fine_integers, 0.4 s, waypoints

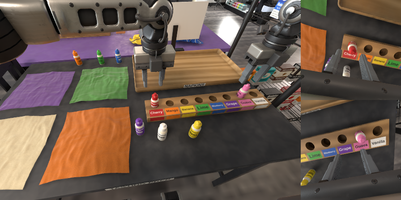R 428 -412 140, 0 0 -100, 1 -100 0, 45. L 455 -67 140, 2 1 -100, 0 -100 -1, 42. Base. Head -8 48. Camera 118 -11 429, 66 -9 -74, -14 -99 0
42840,-41191,14010,31398,124,43,4459,45456,-6710,14038,-31349,-42,-314,4158,0,0,0,-1383,8373

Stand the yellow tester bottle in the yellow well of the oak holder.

38208,-32376,13866,31433,120,41,4458,51028,-1611,14617,-31166,-62,-3427,4458,-18,2,-2,-1407,8353
